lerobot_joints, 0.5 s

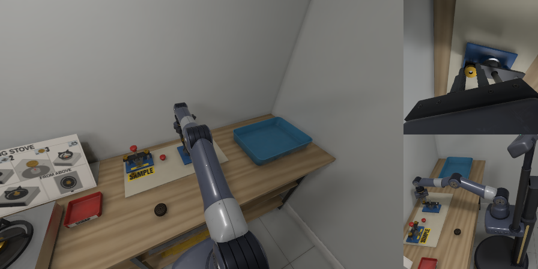R joints 5 78 17 0 85 54, 741 -61 97, 0 0 -100, -86 -51 0, 25. Torso joints 574. Base. Camera 21 120 759, 70 -30 -65, -39 -92 0
{"j1.pos": 5.2, "j2.pos": 78.1, "j3.pos": 17.2, "j4.pos": 0.0, "j5.pos": 84.6, "j6.pos": 54.3, "grip.pos": 23, "t1.pos": 573.8, "forward.pos": 0.0, "left.pos": 0.0, "turn_left.pos": 0.0}

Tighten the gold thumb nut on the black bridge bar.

{"j1.pos": 5.1, "j2.pos": 77.8, "j3.pos": 17.8, "j4.pos": 0.0, "j5.pos": 84.3, "j6.pos": 112.7, "grip.pos": 16, "t1.pos": 573.8, "forward.pos": 0.0, "left.pos": 0.1, "turn_left.pos": 0.0}
